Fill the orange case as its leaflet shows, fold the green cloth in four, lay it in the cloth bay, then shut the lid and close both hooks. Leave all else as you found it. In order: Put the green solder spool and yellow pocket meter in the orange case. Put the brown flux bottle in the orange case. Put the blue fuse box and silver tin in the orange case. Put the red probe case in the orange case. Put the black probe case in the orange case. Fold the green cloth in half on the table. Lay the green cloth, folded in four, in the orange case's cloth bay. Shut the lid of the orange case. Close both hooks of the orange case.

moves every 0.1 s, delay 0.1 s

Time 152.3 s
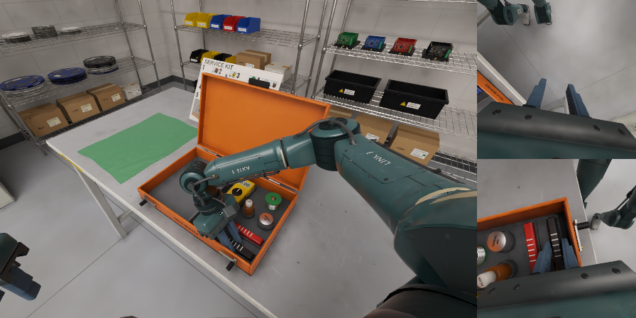C539 R496635324539588472443499418026e544560335 L412595280500600500402500480040e368548221 E474540

hold
R500495500
R500484500
R501474501500497502504
R505469501500491504500
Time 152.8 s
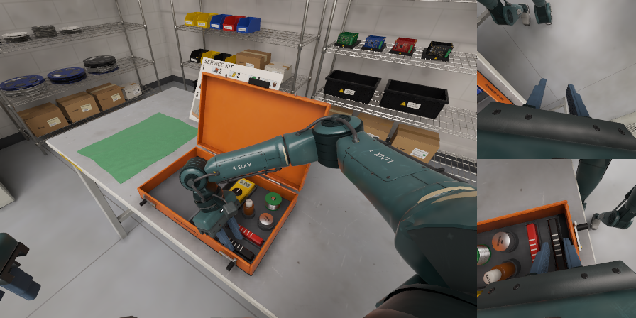C539 R496631324539588472443499418028e545559335 L412595280500600500402500480040e368548220 E474540

R511467503501482508510
R516464505501472514500e534473502
R519462507501465518510
R520461506501462519500
R518462505501462518509
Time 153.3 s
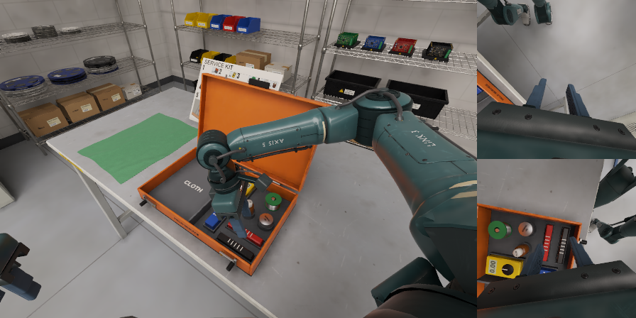C539 R504612326526596490486493401051e560547336 L412595280500600500402500480040e368548220 E474540

R517463505501464518500
R514469504501469515505
R511477502500477511500
R506485502500486506500
R502494501500494503500
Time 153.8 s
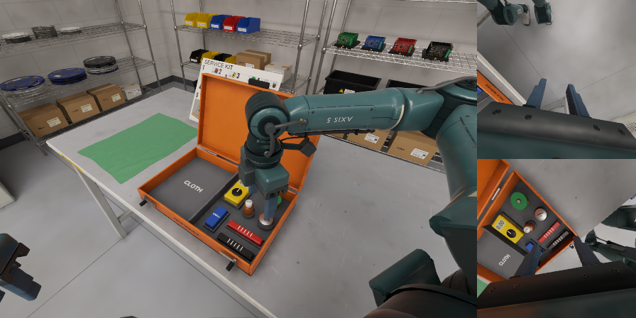C539 R511596328501600500541500409064e584540329 L412595280500600500402500480040e368548220 E474540

hold
hold
hold
E509501
E532504
E563507
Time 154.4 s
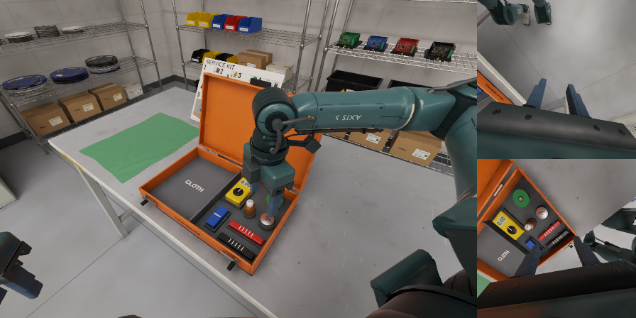C540 R513595328500600500542500409064e588540326 L413595282500600500402500482040e368548223 E475540

E587510
E591510
E571508
hold
hold
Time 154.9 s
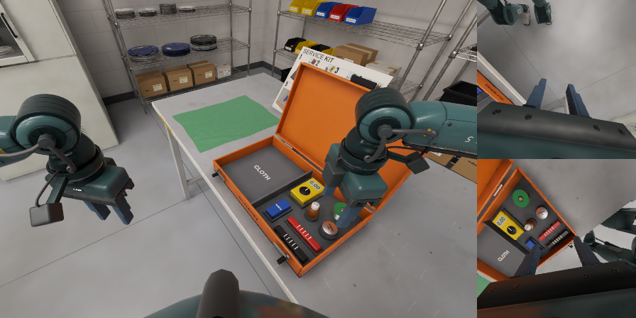C542 R550594315500600500504500400064e618539284 L440594311500600500402500522040e375547274 E498543

hold
hold
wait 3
B501501500
B503503499
R500500500 B505505498
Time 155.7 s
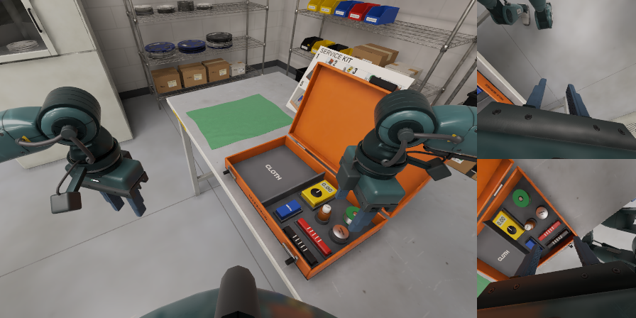C542 R553594313500600500500500400064e620539280 L443594313500600500403500525040e377547279 E500543

B508508497
B511511496
B514515495
B517517495
B520520494
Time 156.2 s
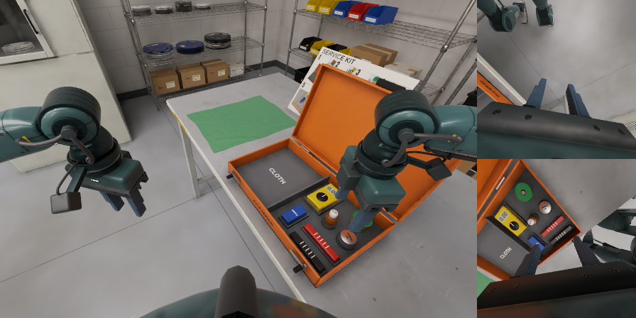C542 R553594313500600500500500400064e620539279 L443594313500600500403500525040e378547278 E500543

B522522493
B525524492
B527526491
B529529491
B531531490
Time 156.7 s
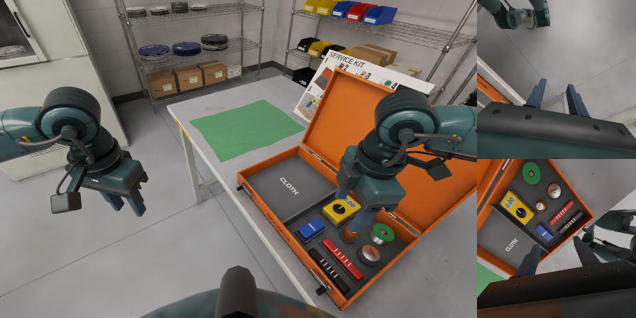C542 R553594313500600500500500400064e620539280 L443594313500600500403500525040e377547279 E500543

B533533490
B534534489
B536535488
B537537488
B538538488
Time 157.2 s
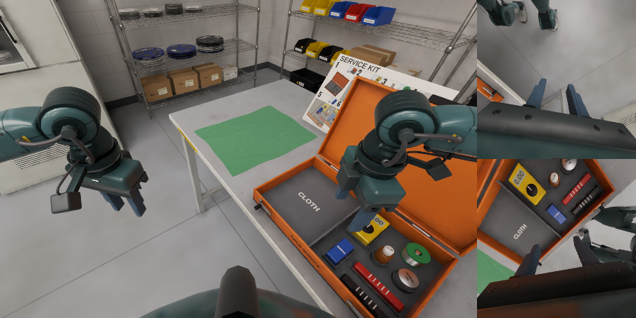C542 R553594313500600500500500400064e620539280 L443594313500600500403500525040e377547279 E500543

B539539488
B540539487
B540540487
B541540487
B541540487
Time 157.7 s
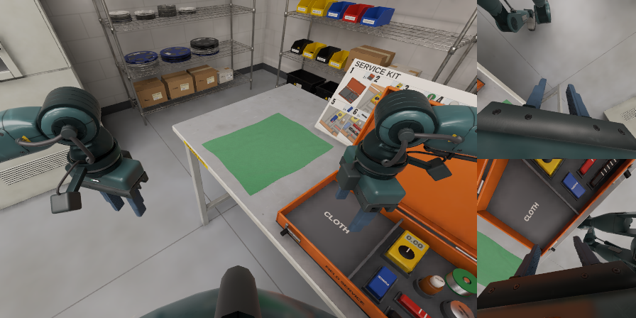C542 R553594313500600500500500400064e622539278 L443594313500600500403500525040e379547276 E500543

B541540487
B540540487
B539539487
B538538487
B538537488
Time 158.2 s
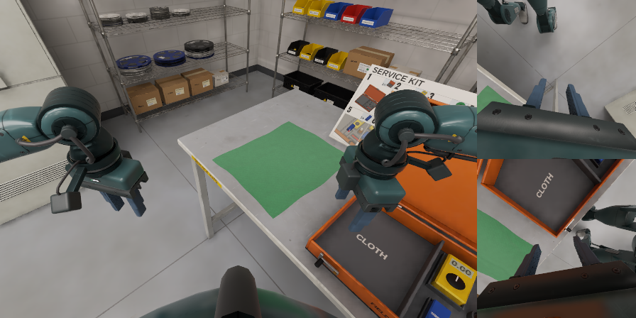C542 R553594313500600500500500400064e622539278 L443594313500600500403500525040e379547276 E500543

B537536488
B535534489
B533533489
B531531490
B530530491
